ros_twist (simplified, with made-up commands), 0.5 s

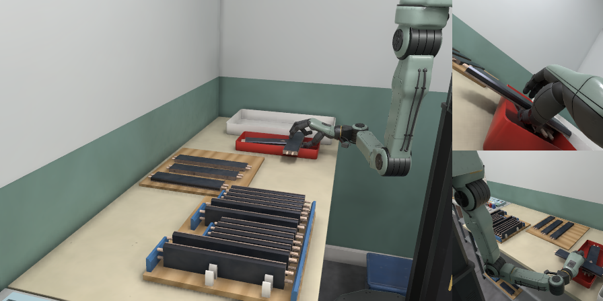R 418 -370 881, 76 -9 -65, 64 -8 76, 42, tips 19 26 148, 31 87 150, 8 86 150, -13 49 80. Base. Camera 416 1432 1443, 16 -93 -33, -98 -18 2

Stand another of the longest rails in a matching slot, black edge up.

twist: {linear: {x: 0.031, y: -0.002, z: 0.087}, angular: {x: 0.00, y: 0.08, z: 0.00}}
gripper: {position: 0.042}
thumb: {thumb_x: 0.002, thumb_y: 0.000, thumb_z: 0.002}
index: {index_x: 0.000, index_y: 0.000, index_z: 0.000}
middle: {middle_x: 0.000, middle_y: -0.001, middle_z: 0.002}
ring: {ring_x: 0.000, ring_y: 0.000, ring_z: 0.000}
cmd_vel: {linear: {x: 0.000, y: 0.000}, angular: {z: 0.000}}
